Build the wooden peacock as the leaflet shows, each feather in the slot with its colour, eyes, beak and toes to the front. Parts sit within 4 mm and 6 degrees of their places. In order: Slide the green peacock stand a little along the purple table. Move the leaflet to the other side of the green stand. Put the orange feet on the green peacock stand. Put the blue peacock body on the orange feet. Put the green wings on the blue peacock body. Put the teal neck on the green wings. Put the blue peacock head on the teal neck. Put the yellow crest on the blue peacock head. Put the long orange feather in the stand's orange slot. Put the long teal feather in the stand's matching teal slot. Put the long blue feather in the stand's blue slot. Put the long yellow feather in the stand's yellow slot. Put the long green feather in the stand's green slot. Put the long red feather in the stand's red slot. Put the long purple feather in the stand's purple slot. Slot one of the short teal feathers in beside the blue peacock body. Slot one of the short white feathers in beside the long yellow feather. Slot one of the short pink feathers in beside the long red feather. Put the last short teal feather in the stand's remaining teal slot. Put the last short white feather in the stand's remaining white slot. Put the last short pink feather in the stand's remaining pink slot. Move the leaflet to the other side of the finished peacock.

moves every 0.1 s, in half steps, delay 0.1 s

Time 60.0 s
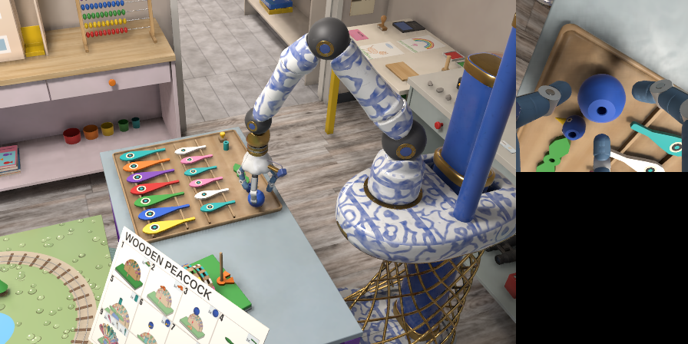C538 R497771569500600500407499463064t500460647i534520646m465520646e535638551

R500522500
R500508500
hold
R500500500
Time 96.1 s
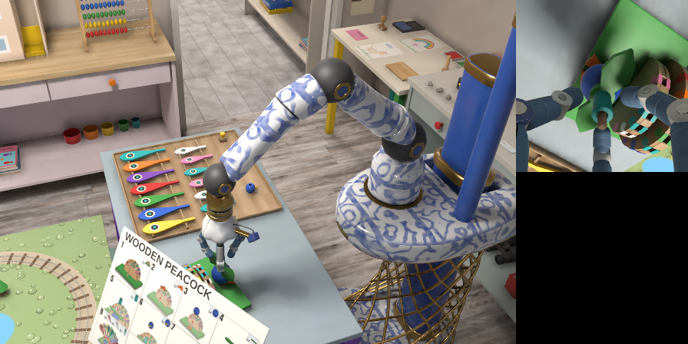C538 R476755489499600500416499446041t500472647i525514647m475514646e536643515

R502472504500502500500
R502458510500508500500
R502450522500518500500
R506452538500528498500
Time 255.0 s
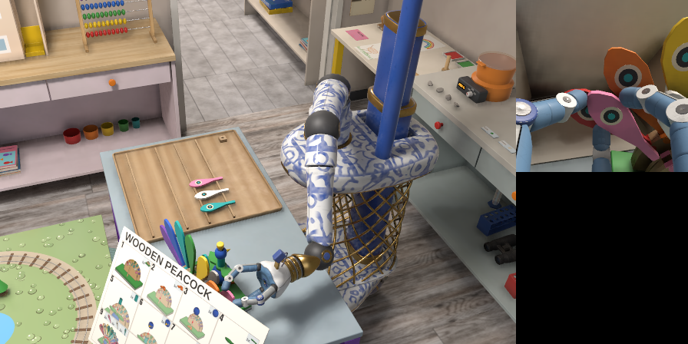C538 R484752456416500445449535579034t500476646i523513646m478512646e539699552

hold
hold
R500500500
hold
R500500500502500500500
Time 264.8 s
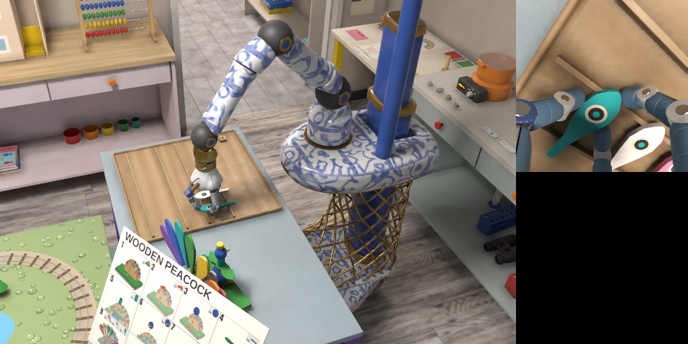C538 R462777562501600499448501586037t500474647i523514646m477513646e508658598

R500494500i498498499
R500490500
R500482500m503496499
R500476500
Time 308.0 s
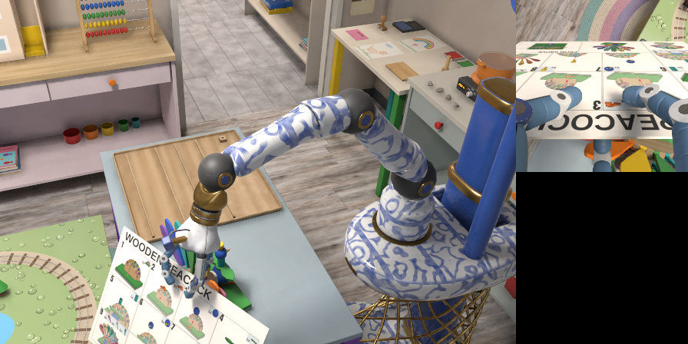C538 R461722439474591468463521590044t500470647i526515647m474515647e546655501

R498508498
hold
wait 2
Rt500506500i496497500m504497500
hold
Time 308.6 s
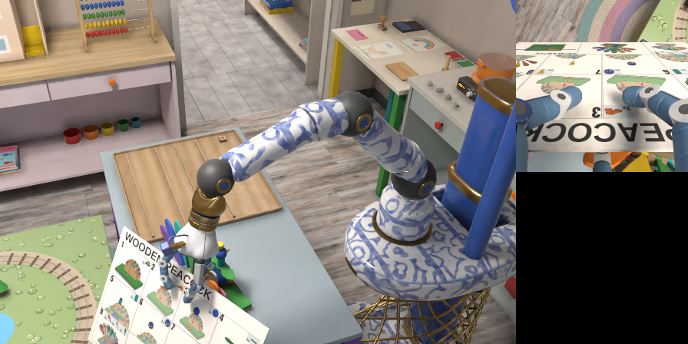C538 R460724438474591468463521590044t500470647i526515647m474515647e545655501

Rt500506500i495497500m504497500
Rt500506500i495497500m505497500
Rt500506500i495497500m505498500
Rt500506500i495497500m505498500
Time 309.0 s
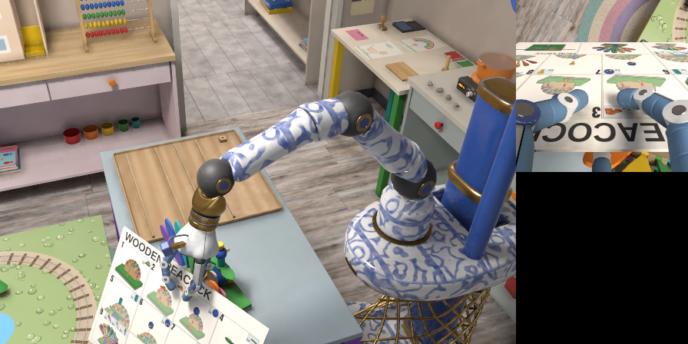C538 R460724438474591468463521590031t500478647i521512647m479512647e545655501

Rt500506500i495497500m505497500
Rt500506500i495497500m505497500
Rt500506500i495497500m505497500
Rt500506500i495497500m505497500
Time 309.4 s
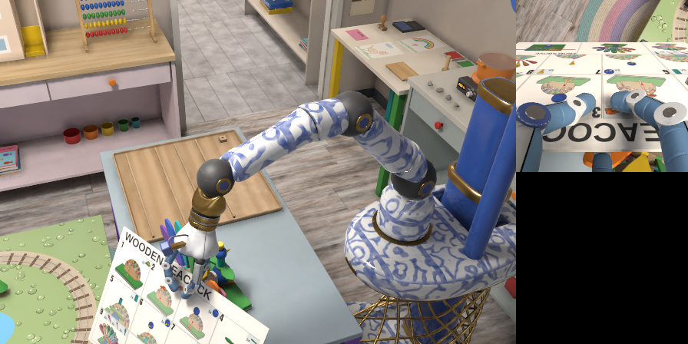C538 R460724438474591468463521590016t500486647i514508647m485509647e545655501

Rt500506500i495497500m505497500
Rt500506500i495497500m505497500
Rt500506499i495497499m505497499
Ri494497499m501499499
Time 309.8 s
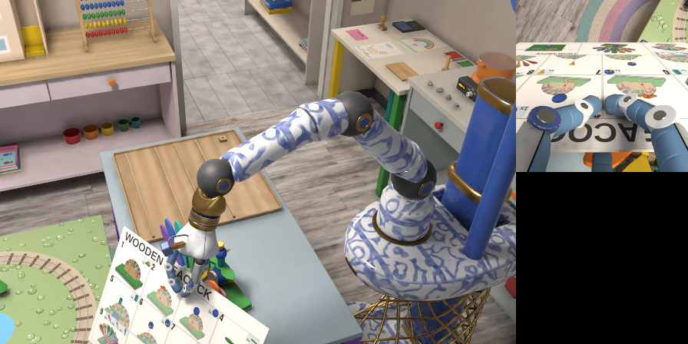C538 R460723438474591468463521590005t500491648i509505647m490506647e545655501

Rt500507496i494497496m507496496
Rt500513493i487493491m515491491
Rt500518489i480489485m522487485
Rt500513492i486492490m517490489
R498496498
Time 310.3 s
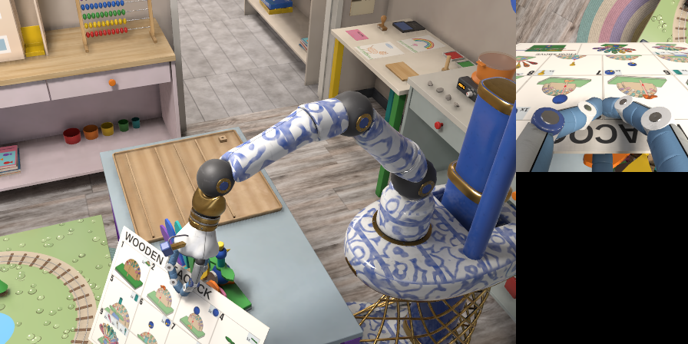C538 R460724438474591468463521590000t500494647i506504646m491506647e545655501

R494492492
R486488482
R480484474
R474482470
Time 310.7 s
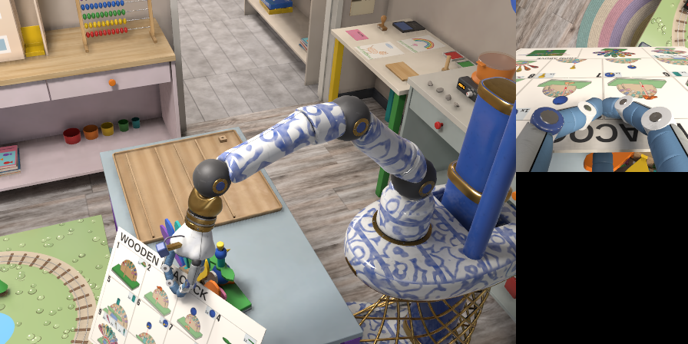C538 R458721435474591468463521590000t500494647i506503646m491506647e543659498

R472480468t500514492i485491490m517489489
R476476472t500515491i483490488m519488487
R484470478t500517490i481489486m521487485
R490464488t500518489i480489485m522486484
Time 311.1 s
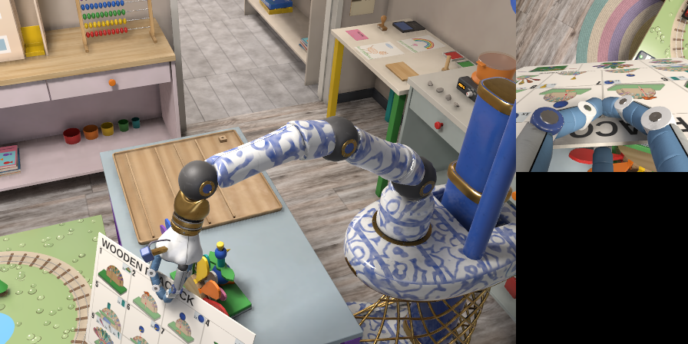C538 R453717429474591468463521590000t500494647i506503646m491506647e538666494

R496464496
R500474500
hold
R500494500
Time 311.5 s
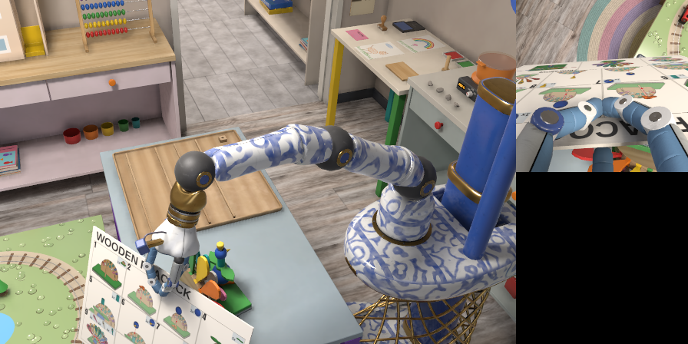C538 R452711428474591468463521590000t500494647i506503646m492506646e536671491

R500496500
hold
R502500498500498500500
R504504492500496500500
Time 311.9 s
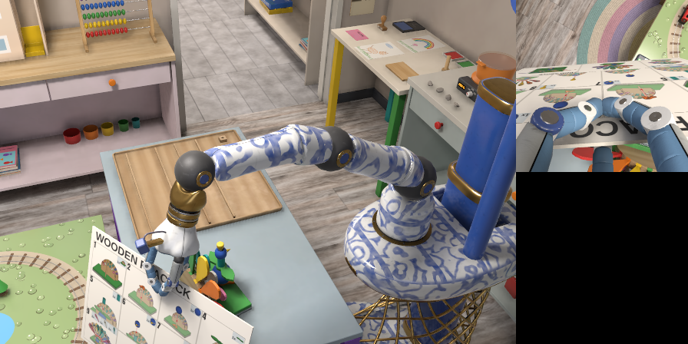C538 R452711428474591468462521590000t500494647i506503646m492506646e535671491

R510506484500492502500
R516508476500486502500
R524506468500480500500
R532502462500474500500
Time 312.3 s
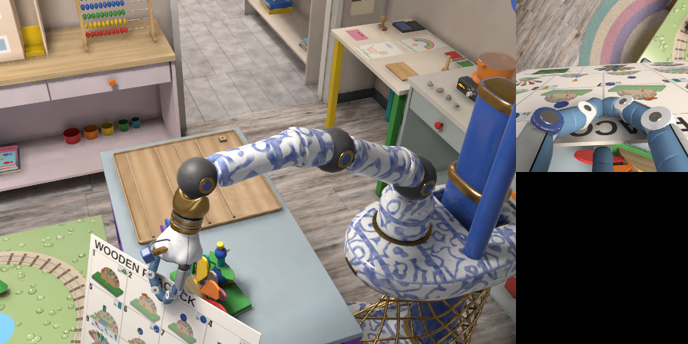C538 R456713423477591465453521586000t500494647i506503646m492506646e536672490

R542500458500470500500
R551496457498466500500
R555496457498462498500
R556494459500460500500
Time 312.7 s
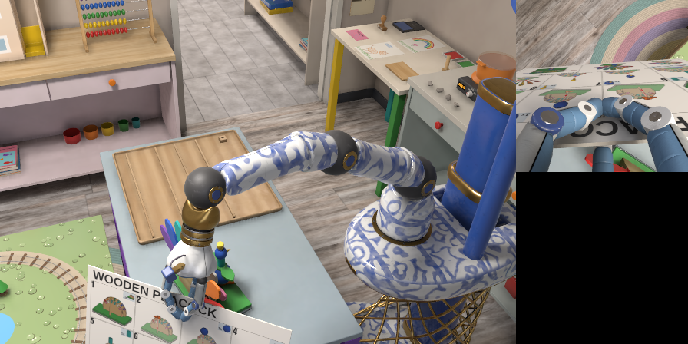C538 R466713413487591460433521571000t500494647i506503646m492506646e538671487

R556494463500460500500
R556494467500460500500
R554494475500460500500
R554494479500460498500
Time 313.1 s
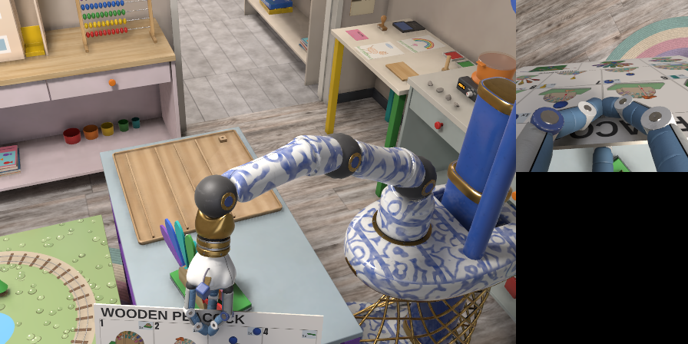C538 R479713406499591458414520547000t500494647i506503646m492506646e539671485

R556494485500460498500
R556494491500458500500
R560490501500458500500
R562488511500460498500
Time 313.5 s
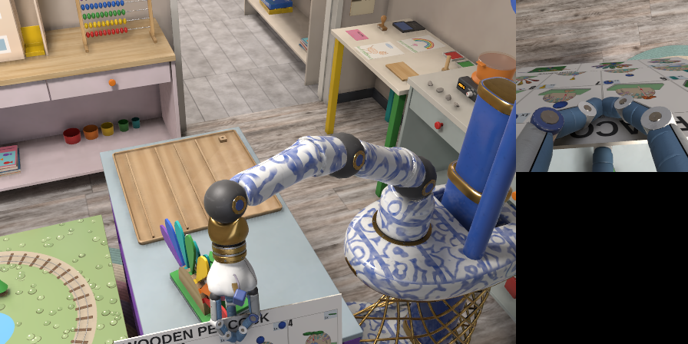C538 R492711403511591460404520519000t500494646i506503646m492506646e541669485

R562490523500462498500
R564490533500462500500
R564488539500462500500
R561488545500462498500
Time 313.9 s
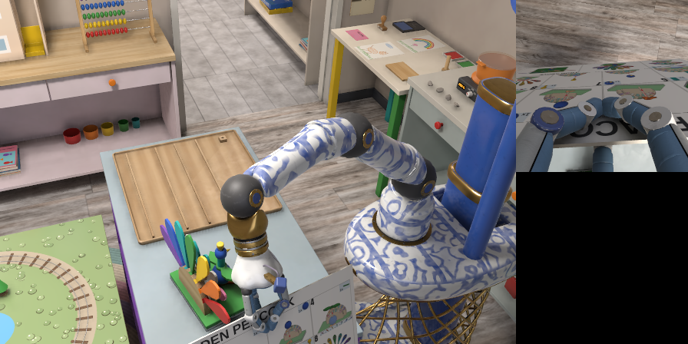C538 R506709410522591465402520490000t500494647i506503646m492506646e546659493

R557490551500464498500
R553490557502468500500
R549492559502470500500
R545494559502470498500
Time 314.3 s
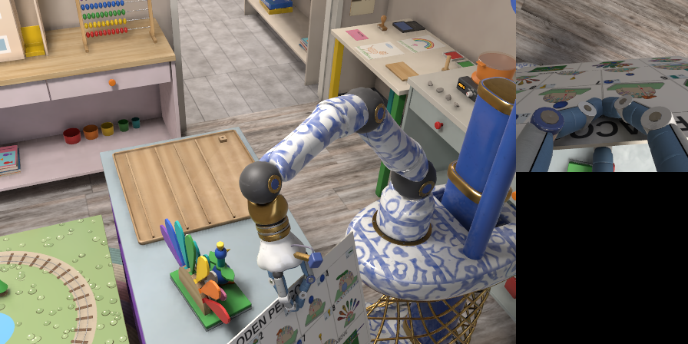C538 R518708421530591472408519466000t500494647i506503646m492506646e552650502

R539496562500470498500e520474540
R535496564500472498500e522476540
R533496568502474498500e526476534
R529496566502474500500
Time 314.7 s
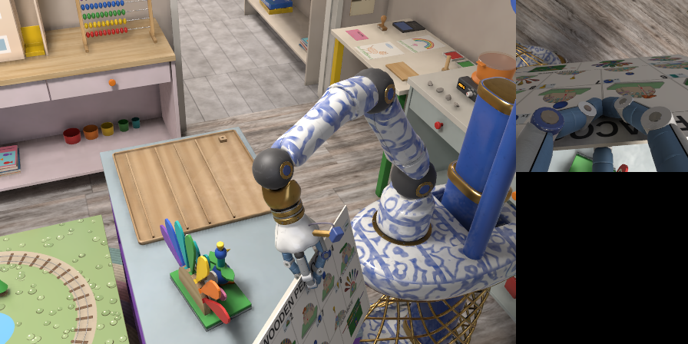C538 R527708436535591479418520447000t500494646i506503646m492506646e558644510

R525498568502474500500
R523498572502474498500
R519496572502476498500
R515496572502476500500
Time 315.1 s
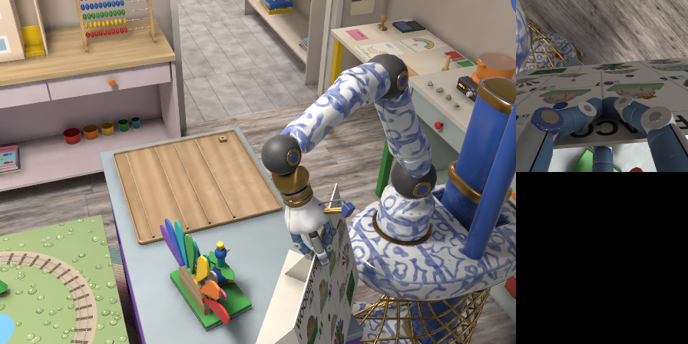C538 R533708451539591486429520432000t500494646i506503646m492506646e566640516

R511498572500476500500
R507498574500476498500
R503498576502476498500
R499500574502476500500
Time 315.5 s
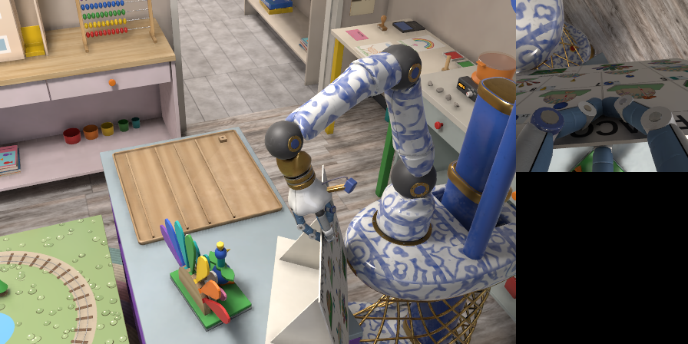C538 R535708465540591492441519421000t500494646i506503646m492506646e571637520

R495500574502476500500
R489500574502476500500
R483500572502476500500
R479500572502476500500
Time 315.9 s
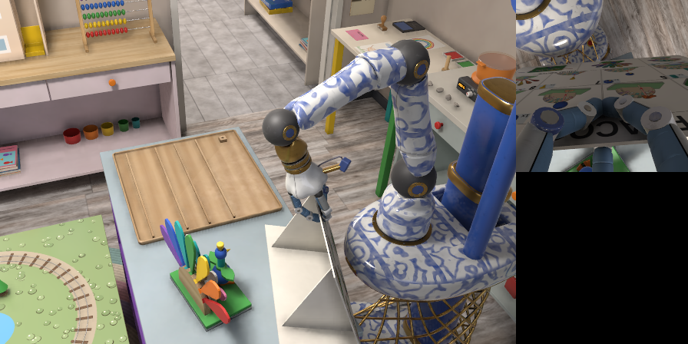C538 R533709483541591501459519411000t500494646i506503646m492506646e576636523

R475500566502476500500
R473502558502478500500
R475502550502482500500
R480500540502484500500
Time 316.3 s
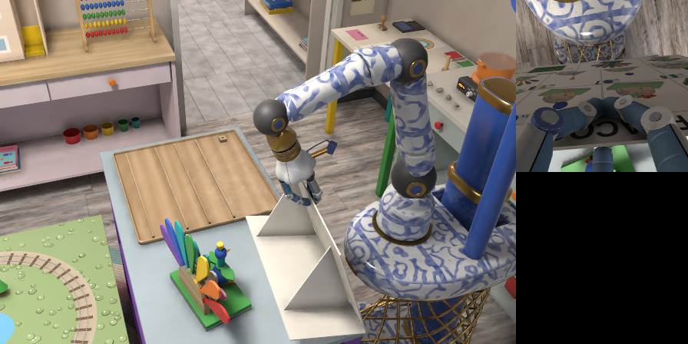C538 R527709496540591508473519406000t500494646i506503646m492506646e575636525

R482500530500488500500
R486500518500492500500
R492500510
R498498504
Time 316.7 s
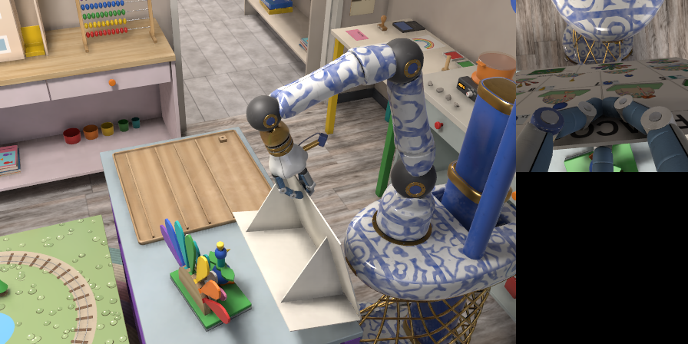C538 R524710501539591510480520404000t500494646i506503646m492506646e573636525

hold
hold
hold
R496506498
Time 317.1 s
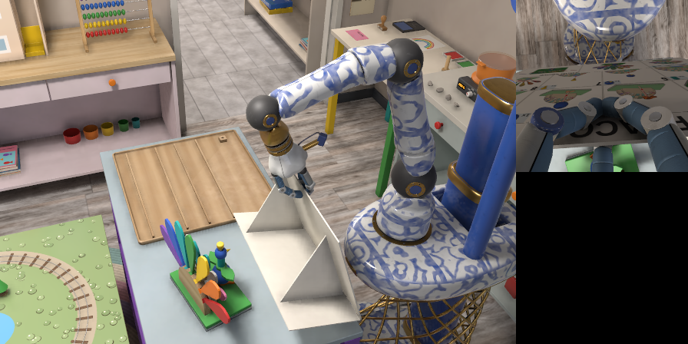C538 R524709501539591510480520404000t500494646i506503646m492506646e573636525

R492514496
R490524496
R490528496
R488528496
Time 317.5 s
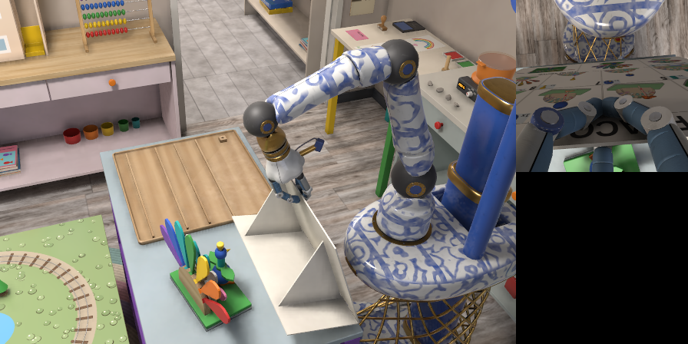C538 R522715500539591510480520404000t500494646i506503646m492506646e570637525

R486524494
R480520492
R472516490
R468516490
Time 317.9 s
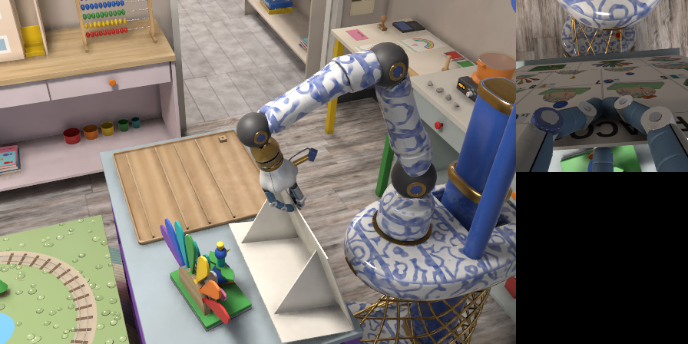C538 R518719498540591510480520404000t500494646i506503646m492506646e564640525

R468516490m521486485
R472516490
R476514490
R482512494
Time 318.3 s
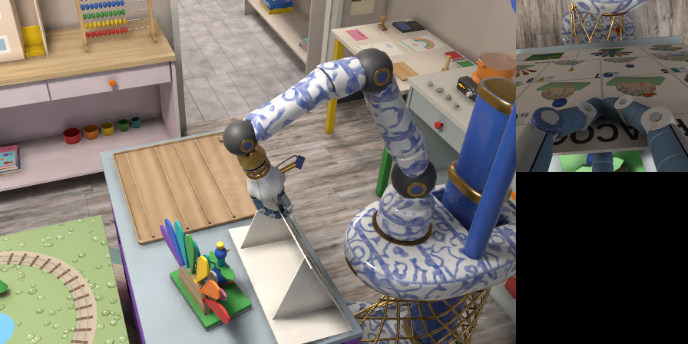C538 R511723496540591510480520404000t500495646i506503645m492506647e557643525

R486508496
R492504498e490506506
hold
hold
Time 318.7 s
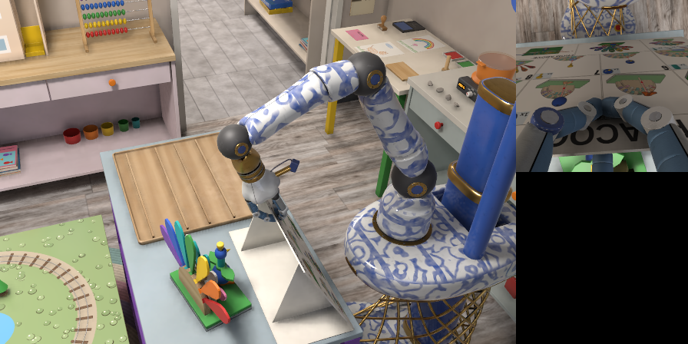C538 R510724496540591510480520404000t500494646i506503645m492506647e554645525

hold
R500504500t500509495i490494493m511493493
Rt500501500i499500500m501500500
Rt500499500i501501500m499500500
R498502500500498500500t500499500i501501500m499501500
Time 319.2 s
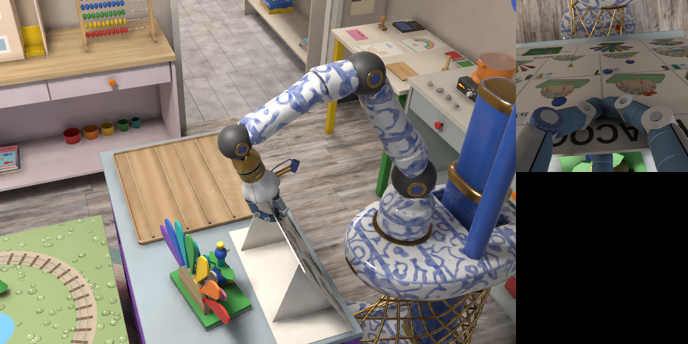C538 R510724496540591510480520404001t500493647i507503646m491506647e554644525

Rt500498499i501501499m498501499
Rt500498499i502501499
Rt500490499i508505500m493504499
Rt500483499i515510501m489506500
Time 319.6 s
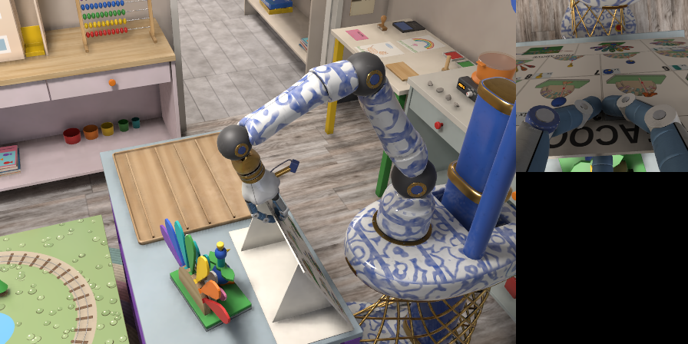C538 R510724496540591511480520404006t500490646i509504645m489507646e554645525

Rt500478499i519513501m485508501
Rt500481500i517511501m484509501
Rt500487500i512507500m486507500
Rt500493501m492504500
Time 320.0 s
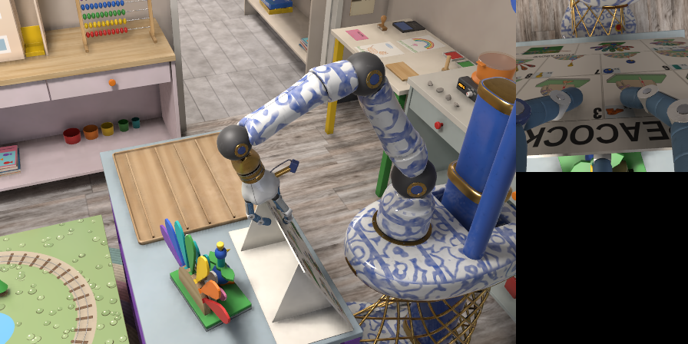C538 R509724496539591511480520404050t500466646i529517646m473516647e554645525

hold
Rt500499501
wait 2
R500498500
R498494498
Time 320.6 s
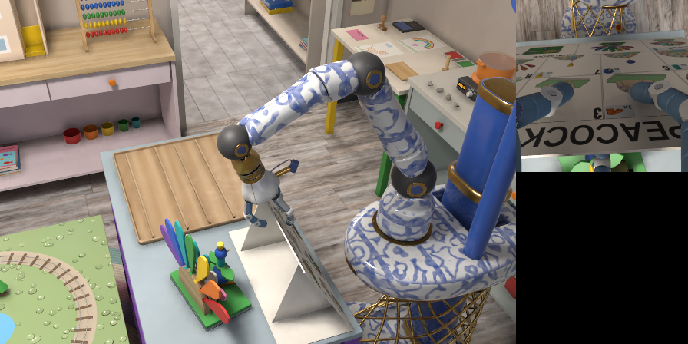C538 R509724496539591511480520404060t500462647i533519646m467519647e554645525

R492482498
R484464496
R476444494
R470428492
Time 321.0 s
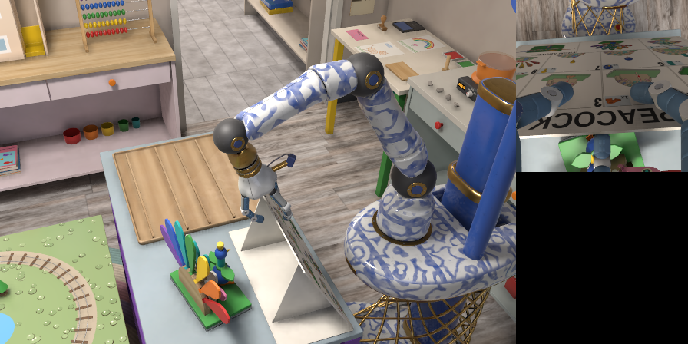C538 R506716495539591511480520404060t500462647i533519646m467519647e553645524

R466422490
R466424490
R472436492
R480454496
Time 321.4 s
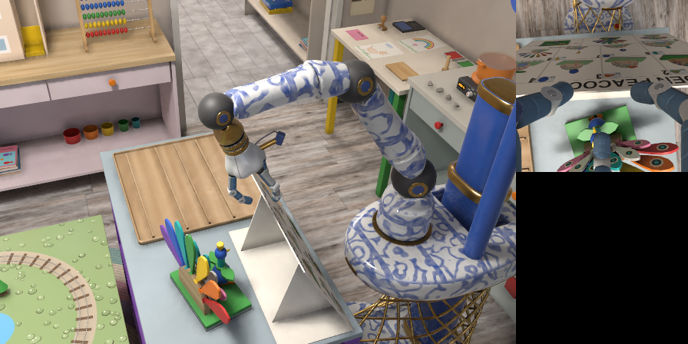C538 R499700493539591511480520404060t500462647i533519646m467519647e548649522

R488474498
R496490498
hold
hold
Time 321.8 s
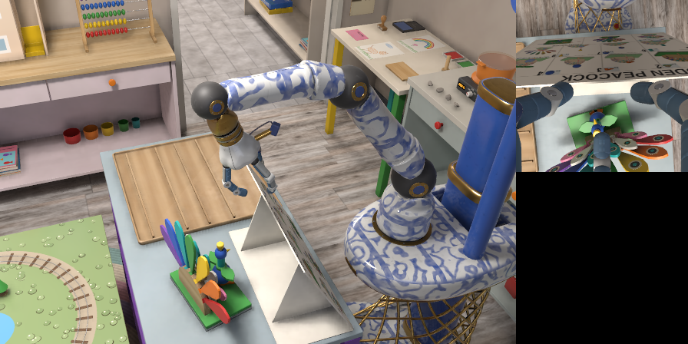C538 R498697492539591511481520404060t500462647i533519646m467519647e546650521

hold
hold
hold
hold
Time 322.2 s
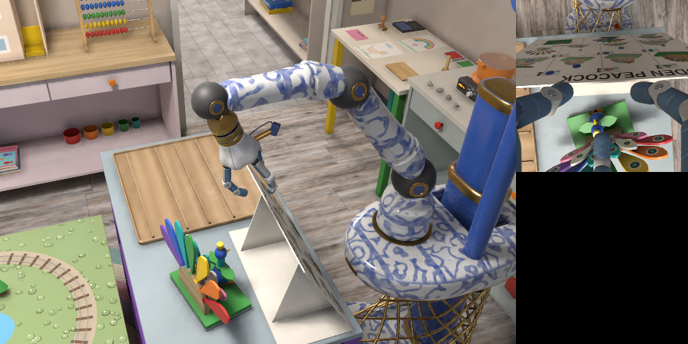C538 R498697492539591511481520404060t500462647i533519646m467519647e546650520

hold
hold
hold
hold
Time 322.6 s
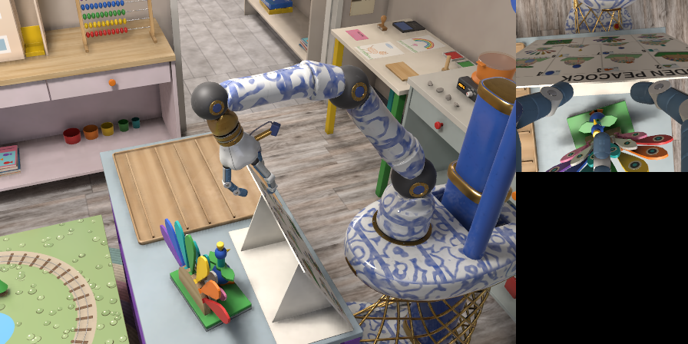C538 R498697492539591511481520404060t500462647i533519646m467519647e546650520

done
